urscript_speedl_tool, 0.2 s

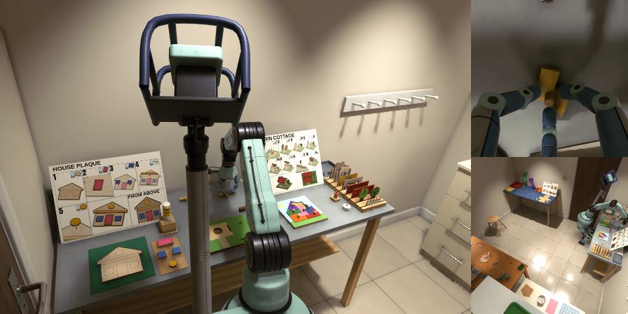R 9 867 1247, 0 100 0, 39 0 92, 26, tips 0 -20 147, 18 10 147, -18 10 147. Base. Camera 893, 3 47 88, 100 -6 0

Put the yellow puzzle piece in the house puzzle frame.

speedl(in_tool([0.000, 0.000, 0.000, 0.00, 0.00, 0.00]), a=5)
rq_move(220)
set_thumb([0.000, 0.030, 0.000])
set_index([-0.022, -0.016, 0.003])
set_middle([0.018, -0.007, 0.000])
set_base([0.000, 0.000, 0.00])
